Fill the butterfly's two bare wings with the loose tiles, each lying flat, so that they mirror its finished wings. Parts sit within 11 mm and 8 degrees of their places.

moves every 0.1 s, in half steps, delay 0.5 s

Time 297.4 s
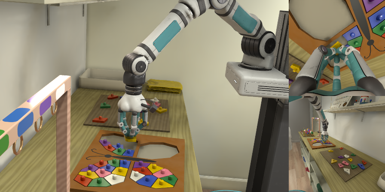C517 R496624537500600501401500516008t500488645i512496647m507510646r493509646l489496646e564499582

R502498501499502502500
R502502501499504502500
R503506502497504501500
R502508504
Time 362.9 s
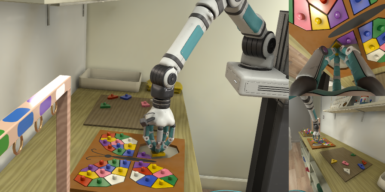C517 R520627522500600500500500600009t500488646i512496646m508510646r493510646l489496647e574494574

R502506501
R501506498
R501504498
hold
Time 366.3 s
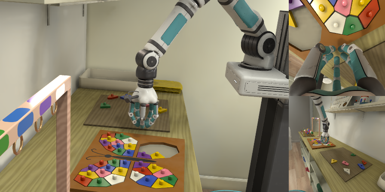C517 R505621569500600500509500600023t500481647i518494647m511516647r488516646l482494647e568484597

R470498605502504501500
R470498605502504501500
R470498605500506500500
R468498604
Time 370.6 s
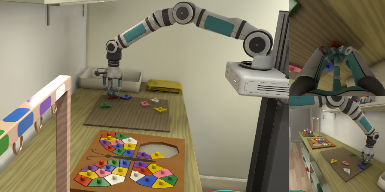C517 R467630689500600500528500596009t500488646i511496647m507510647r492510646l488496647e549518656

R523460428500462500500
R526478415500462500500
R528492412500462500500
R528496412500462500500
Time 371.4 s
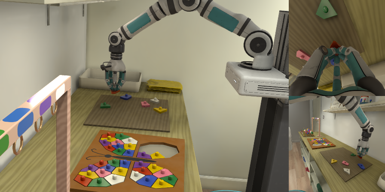C517 R472618672500600499492501600009t500488646i511497646m507510646r492510646l488496646e555499646

R528498412500462500500
R528498412500462500500
R527496414498462499500
R527498414498462499500
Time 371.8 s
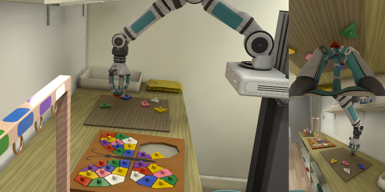C517 R477618653500600500464500593009t500488646i511497646m507510646r492510646l488496646e557492637

R527498414500462500500
R528498412500462500500
R528498412498462499500
R527498414498462499500
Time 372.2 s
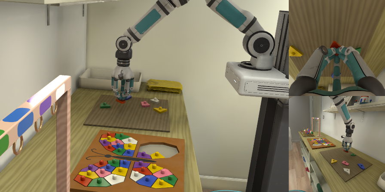C517 R483618634500600500438500579009t500488646i511497646m507510646r492510646l488496646e560487628

R528498415498462499500
R528498415500462500500
R527498414499462502500
R527496414498462499500
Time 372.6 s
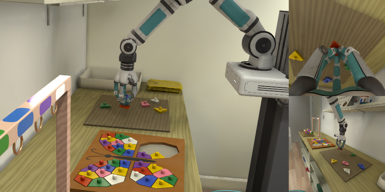C517 R488618615500600500418500558009t500488646i511497646m507510646r492510646l488496646e562485619

R527496414498462499500
R527498414498462499500
R529498413500460500500
R528498415500460500500i483506489r510486489l518505488
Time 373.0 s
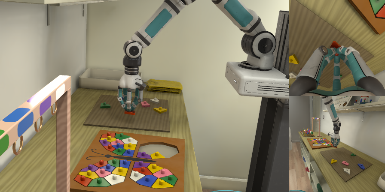C517 R494618593500600500404500529009t500488646i511497646m507510646r492510646l488496646e565483609

R527498414497462501500
R527498414497462501500
R527498414500462500500
R528498415500462500500
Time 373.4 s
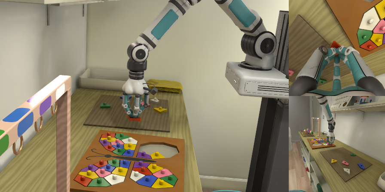C517 R499618576501600500400501504009t500488646i511497646m507510646r492510646l488496646e567484600

R527498414498462499500
R527502414498462499500
R527516416500462500500
R524526426500462500500
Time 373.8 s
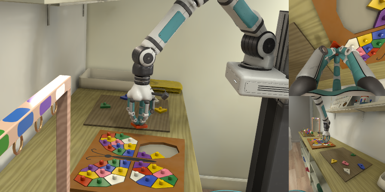C517 R506618555500600501404501471009t500488646i511497646m507510646r492510646l488496646e570485591

R515532453497470501500
R508532479497480501500
R504518498
R503504502
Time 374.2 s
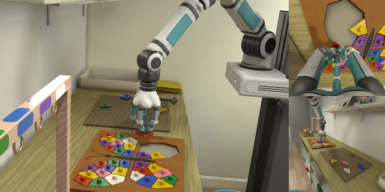C517 R510619538501600501415501448009t500488646i511497646m507510646r492510646l488496646e572490582

hold
hold
hold
R502498501500498500500
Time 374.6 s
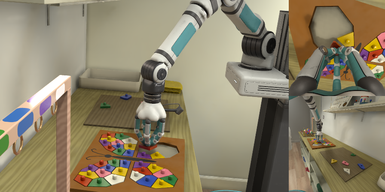C517 R513626529501600501426501432009t500488646i511497646m507510646r492510646l488496646e571495577

R502500501
R501504503
R501508503
R501508503
R502508501
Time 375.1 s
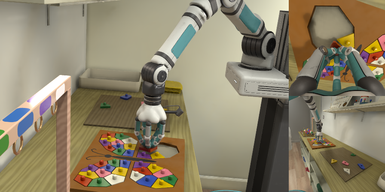C517 R513626529500600500426501432009t500488646i511497646m507510646r492510646l488496646e571495577

R502508501
R502508501
R501506498
hold
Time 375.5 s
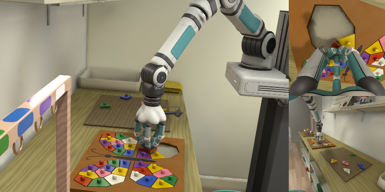C517 R513628529501600500427501432009t500488646i511497646m507510646r492510646l488496646e570496577

R502500501
hold
hold
hold
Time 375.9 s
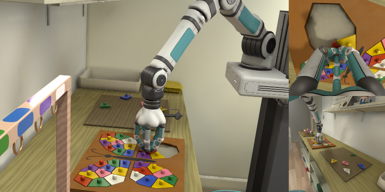C517 R513630529501600500427501432009t500488646i511497646m507510646r492510646l488496646e570497576

hold
hold
R502498504
hold
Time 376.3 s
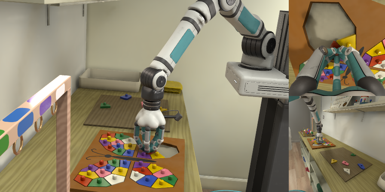C517 R513631529501600500427501432009t500488646i511497646m507510646r492510646l488496646e570498576

R502498504
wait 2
Rt500506496i490503495m494491494r506492495l510503494
Rt500501500i499500500m499499500r501499500l501500500
Rt500499500i501500500m500501500r500501500l499500500
Rm500501500
Rt500499499i500500499m500500499r500500499l500500499
Ri501500499m500501499r499500499l499500499
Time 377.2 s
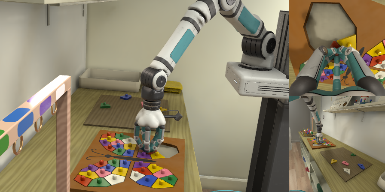C517 R513631529501600500427501432009t500488646i511497647m507510646r492510646l488496646e570497576

Rt500496499i504498499m503503499r497503499l496498499
Rt500495501i507497500m504505500r496505500l495498500
Rt500496501i505498500m503504500
Rr499502501l498500501
R502488501499504502500
R502468501499510502500m500500501
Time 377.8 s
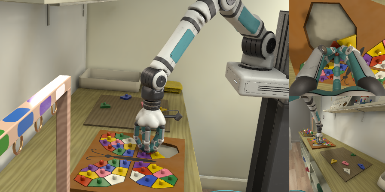C517 R513631529501600500427501432013t500486646i513496647m508512647r491512646l486495646e570498576

R504454521500516500500r501499500
R506454561500520500500m499499500
R506466594500520500500
R509482609500520500500
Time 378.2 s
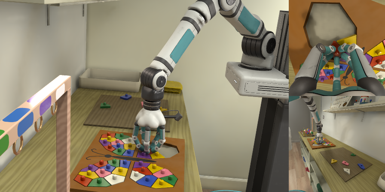C517 R513631529501600500427501432023t500482647i518494646m512516646r488516646l481494646e570497576

R509494613500522500500
R509498613500522500500
R510498612500522500500
R511498613503520499500
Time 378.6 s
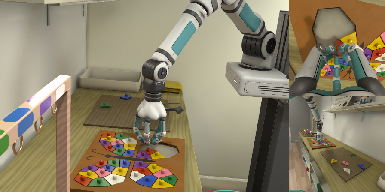C517 R513622537500600500419500442022t500481647i518494646m511516647r489516646l482494647e573488584

R510498614503520499500
R509498613500522500500
R510498612500522500500
R510498612502520501500
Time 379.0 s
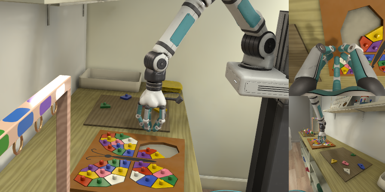C517 R515621561500600499411500455022t500481647i518494646m511515647r489515646l482494647e573480595

R510496612502520501500
R511498613500522500500
R511498613501522498500
R509498613503520499500
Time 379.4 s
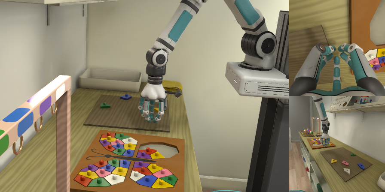C517 R517621586500600499405500470022t500481647i518494646m511515647r489515646l482494647e574476607

R509498613502520501500
R510498612502522501500
R510498612502522501500
R510498612500522500500
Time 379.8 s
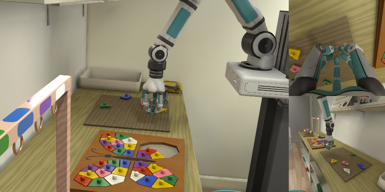C517 R519621613500600499401500488022t500481647i518494646m511515647r489515646l482494647e574473619

R509498613500520500500
R509500613503520499500
R510500612503522499500
R510500612500522500500
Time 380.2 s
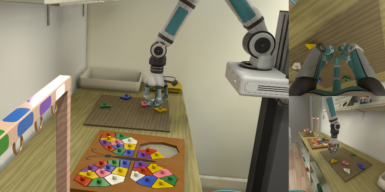C517 R521621634500600500400500502022t500481647i518494646m511515647r489515646l482494647e575472631

R509500609502520501500
R509504600502520501500
R508510578502520501500
R504518549501520498500
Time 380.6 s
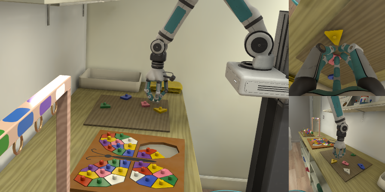C517 R522621658500600500401500517022t500481647i518494646m511515647r489515646l482494647e576474643

R502518524501514498500
R502510508502506501500
R502500501502502501500
hold
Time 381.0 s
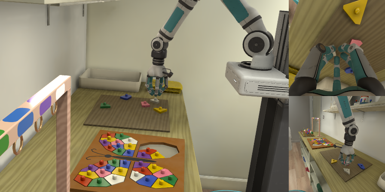C517 R524622681500600499405500533022t500481647i518494646m511515647r489515646l482494647e577477653

hold
hold
hold
R501500498
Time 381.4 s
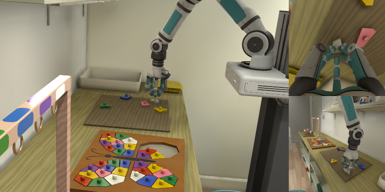C517 R524625686500600500409500540022t500481647i518494646m511515647r489515646l482494647e575480656

hold
R501498498
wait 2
R504516498
R504532498499502502500
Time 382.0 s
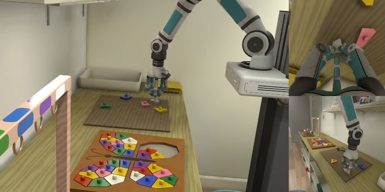C517 R524625685500600500409500540022t500481647i518494646m511515647r489515646l482494647e575480655

R503528499
R503514499
hold
hold
hold
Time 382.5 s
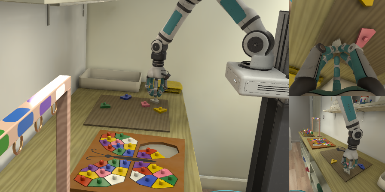C517 R524628685500600500409500541022t500481647i518494646m511515647r489515646l482494647e574481656

Rt500502500i499500500m499499500r501499500l502500500
Rt500505500i496501500m497496500r503496500l505501500
hold
Rt500505500i496502500m497496500r503496500l505502500
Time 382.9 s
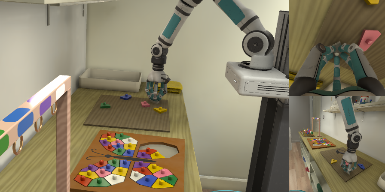C517 R524631685500600500409500541022t500481647i518494646m511515647r489515646l482494647e573482657

Rt500505500i496502500m497495500r503496500l505502500
Rt500503500i496502500m498497500r502498500l505502500
Rt500500499i495501500m500500499r500500499l500500499
Rt500502499i499500500m498498499r501498499l502501499
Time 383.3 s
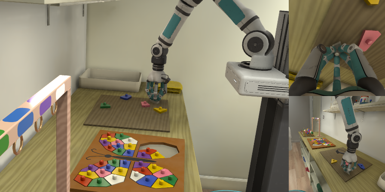C517 R524631685500600500409500541015t500485647i516495646m509513647r491513647l485495647e573482657

Rt500508496i493502496m494491495r506492495l509503495
Rt500512494i487504491m490486491r510486491l516505491
R502498501500498500500t500515492i482506488m487482487r512483488l521507487
R502480501500492500500m488483487
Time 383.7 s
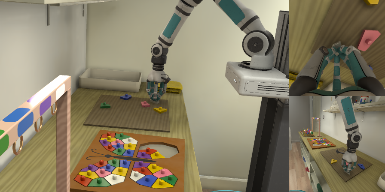C517 R524630685499600500409500541012t500487647i513496647m508512648r492512647l487496647e573482657

R500458496500486500500t500514492l519506488
R499446478500476500500
R497448457500466500500
R495462440500462500500
R495478428500462500500
